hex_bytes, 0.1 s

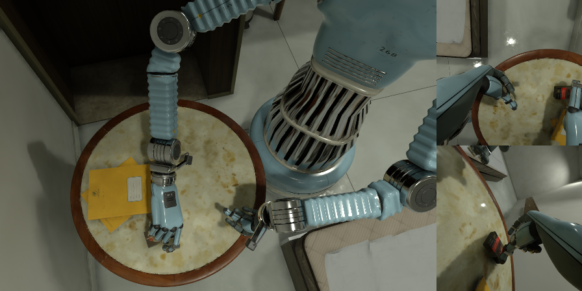R -116 949 157, -46 87 -18, 36 0 -93, 38, tips 16 46 128, 16 132 128, 7 69 82, -9 63 71, -20 61 62. L 74 909 196, -80 36 48, -31 -93 19, 32, tips 16 -65 127, 25 -113 128, 7 -114 128, -11 -114 122, -27 -117 106. Camera 1501, 4 91 41, 100 -4 0

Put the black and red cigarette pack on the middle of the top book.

8058038038008007FFA868008008008008008008008008008008008008008008008017FF7FE800801800B31800800800800800800800800800800800800800800800
